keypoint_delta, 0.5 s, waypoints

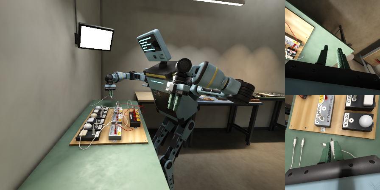R -302 329 1396, 24 84 -49, -89 -1 -46, 11. L 161 199 668, -17 98 -11, 54 0 -84, 27. Base. Camera 443, 1 21 98, 100 -5 0

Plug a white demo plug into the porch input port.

R499460433477531586507531578 L500500500
